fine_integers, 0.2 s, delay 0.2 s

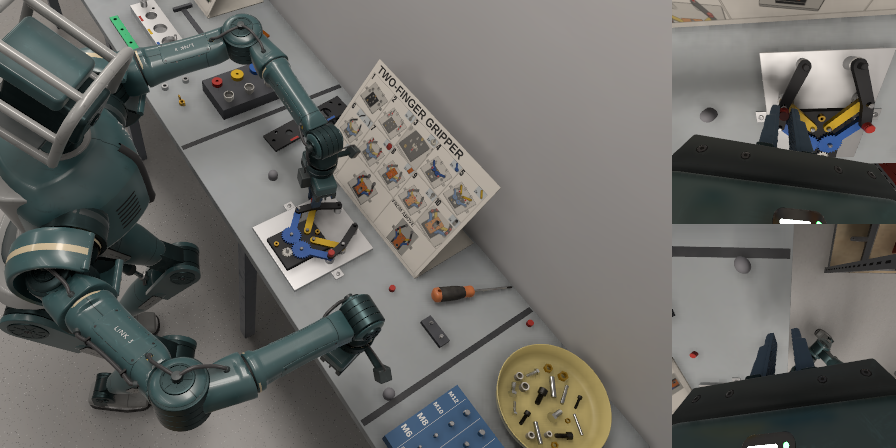R 541 -328 906, 0 0 -100, -72 -70 0, 22. L 507 76 866, -1 0 -100, 26 -97 -1, 14. Base. Camera 360 -699 1995, 14 52 -84, 99 -7 13
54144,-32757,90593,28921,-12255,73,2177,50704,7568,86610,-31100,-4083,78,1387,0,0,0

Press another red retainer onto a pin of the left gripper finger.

54124,-32745,90603,28921,-12254,72,2177,50801,7650,85824,-31124,-4088,-49,0,11,-18,3
